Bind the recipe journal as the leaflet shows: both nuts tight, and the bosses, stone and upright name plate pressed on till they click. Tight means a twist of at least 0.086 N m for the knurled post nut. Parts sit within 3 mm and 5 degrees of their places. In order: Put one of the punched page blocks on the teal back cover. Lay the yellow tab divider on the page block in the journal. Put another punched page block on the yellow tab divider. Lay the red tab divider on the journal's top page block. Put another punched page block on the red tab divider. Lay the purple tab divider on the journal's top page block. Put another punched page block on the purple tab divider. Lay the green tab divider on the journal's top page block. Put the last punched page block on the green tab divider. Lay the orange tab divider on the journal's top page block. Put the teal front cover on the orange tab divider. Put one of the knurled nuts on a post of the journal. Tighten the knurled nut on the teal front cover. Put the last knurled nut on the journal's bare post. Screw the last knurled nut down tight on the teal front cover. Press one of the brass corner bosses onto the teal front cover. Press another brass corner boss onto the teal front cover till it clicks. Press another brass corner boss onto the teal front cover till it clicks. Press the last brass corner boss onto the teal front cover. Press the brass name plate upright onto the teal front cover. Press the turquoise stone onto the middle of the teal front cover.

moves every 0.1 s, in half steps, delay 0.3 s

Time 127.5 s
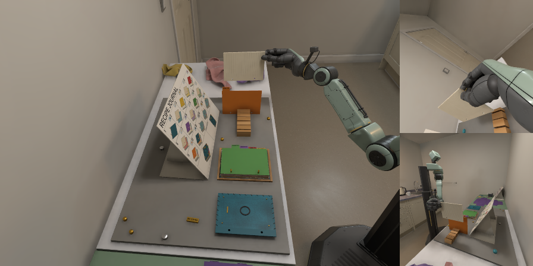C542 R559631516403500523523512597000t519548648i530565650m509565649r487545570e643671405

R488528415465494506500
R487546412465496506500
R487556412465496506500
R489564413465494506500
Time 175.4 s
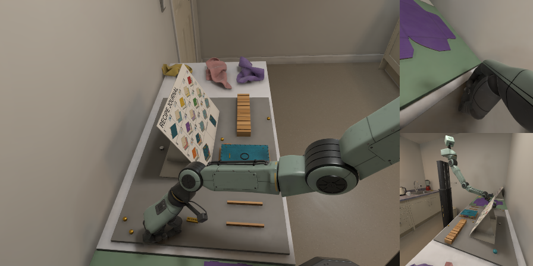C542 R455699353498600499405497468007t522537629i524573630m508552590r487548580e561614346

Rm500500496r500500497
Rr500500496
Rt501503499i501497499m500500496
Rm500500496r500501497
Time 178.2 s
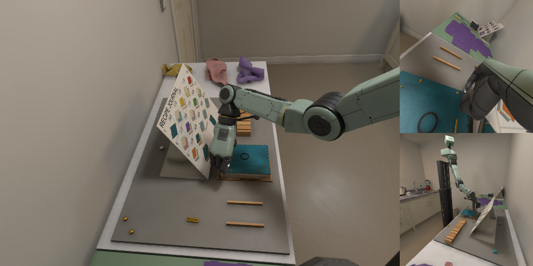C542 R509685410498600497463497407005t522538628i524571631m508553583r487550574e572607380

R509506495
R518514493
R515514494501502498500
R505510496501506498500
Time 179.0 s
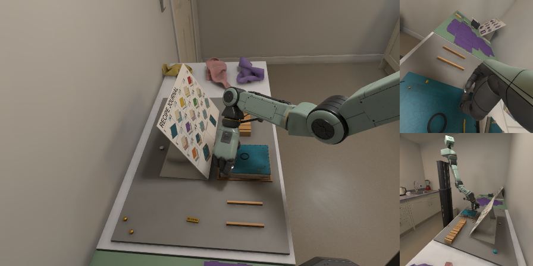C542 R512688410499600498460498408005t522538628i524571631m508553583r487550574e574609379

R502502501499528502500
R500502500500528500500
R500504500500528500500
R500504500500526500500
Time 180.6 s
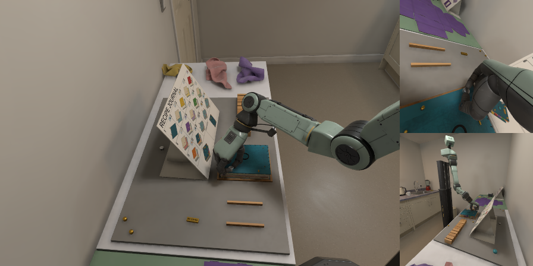C542 R512690410498600498417497444004t522538628i524570630m508553581r487550572e587620367

R504500501502574501500r500501498
R504500501502568501500
R503500500502564501500
R503500500502558501500
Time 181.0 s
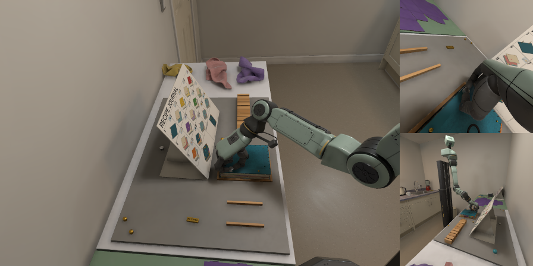C542 R512690410498600499402498482004t522538628i524570630m508553577r487551568e595625357

R503500500502552501500
R503500500500550500500
R503500500500550500500
R503500500503550500500
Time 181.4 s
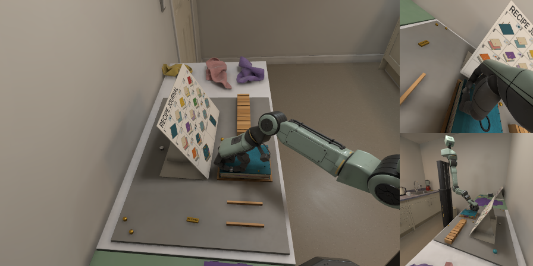C542 R513690411497600500404497529004t522538629i524570630m508554576r487552568e603629345

R501500498503548500500
R502500497500546500500
R501500498500548500500
R501500498500550500500
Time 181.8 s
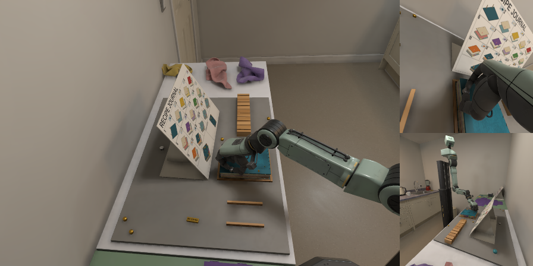C542 R513690411498600502422497563004t522538629i524570630m508554576r487552568e606630339

R502498497500550500500
R502500497501552498500
R501500498501554498500
R500500497500558500500
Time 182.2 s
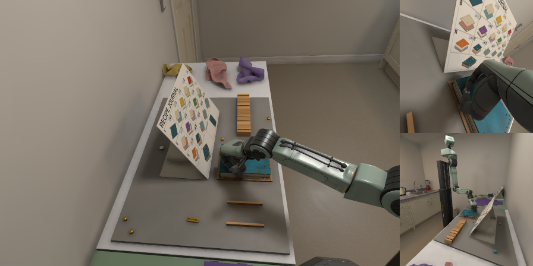C542 R513690411498600502450497587004t522538629i524570630m508554576r487552568e605630338

R500500497500562500500
R500500497498568499500
R500500497498576499500
R498500496498580499500
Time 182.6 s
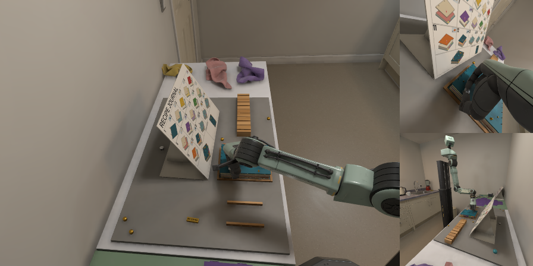C542 R514690410499600503492497600004t522538629i524570630m508554576r487552568e599629339

R498500496498582499500
R497500498498584499500
R497498498497580498500
R497498498497574498500
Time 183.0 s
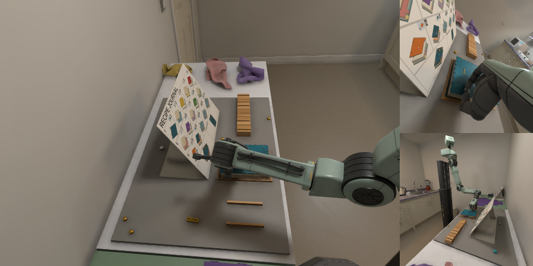C542 R514690410500600503548497588004t521538629i524570630m508554576r487552568e584625344

R497498498497562498500t502506498i501494497
R498498499497534500500
hold
hold
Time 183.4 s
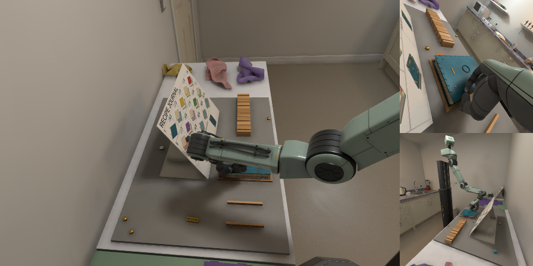C542 R514690409503600503589496546004t521538629i524570630m508554576r487552568e565614354

hold
Rt501504499i501497499
Rt500501500i500499500
Rt500499500i500501500
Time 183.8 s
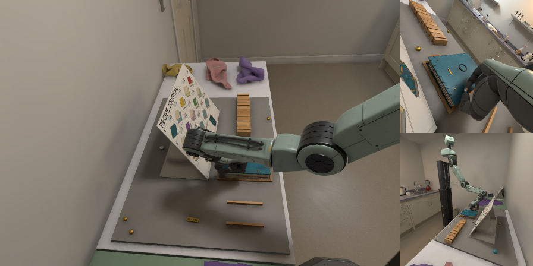C542 R514690409503600502592497538005t522538629i524569630m508554576r487552568e560610357

hold
Rt500499499i500501499
Rt500499500
Rt500495500i499504499
Rt500495500i499508500m500499505r500498505
Rt500497500i499506501m500500507r500497508
Rt500501500m500500507r500497508
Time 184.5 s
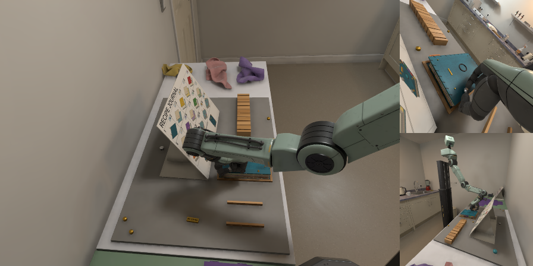C542 R514690409502600501592497538007t522536629i524571630m508554576r487552568e560610357

R500500500500488500500t501503500m500500507r500499506
R502500501500460500500m500499506r500500504
R502502501500436500500t500502500m500499505r500500503
R503500500500424500500m500500503
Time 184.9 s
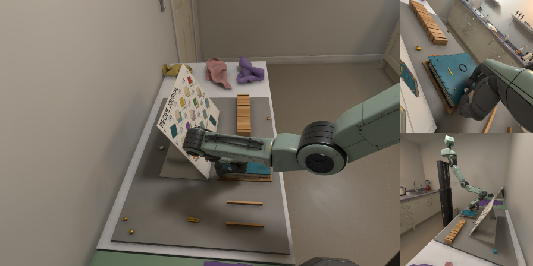C542 R514690409502600501592497538015t522532629i523578631m508553583r487549575e560610357

R503500502502418501500
R503500502502416501500r500500501
R500500503502416501500
R500500503502420501500
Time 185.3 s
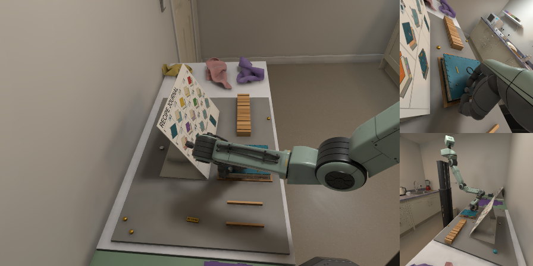C542 R514690409502600501568498573011t522534629i523578631m508552589r487549579e572619349

R502500501502426501500
R500500503502432501500
R500500503502438504500
R499500502500444503500
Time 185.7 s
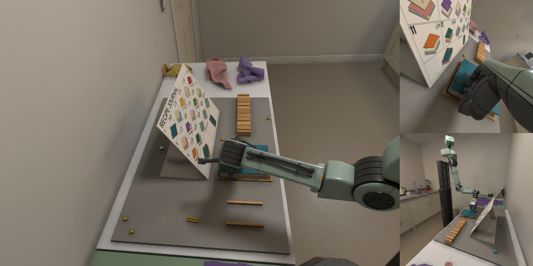C542 R514690410501600502512498599011t522535629i523578631m508552589r487549580e591627342

R499500502500448503500
R500500503500448503500
R500500503500450503500
R499500502500452503500
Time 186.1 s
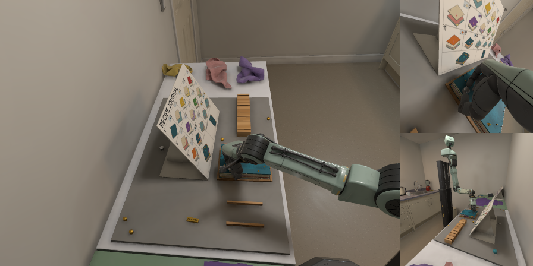C542 R514690410500600502465498593011t522535629i523578631m508552589r487549580e602629338

R499500502500452500500
R499500502500452500500
R499500502499452502500
R499500502499452502500
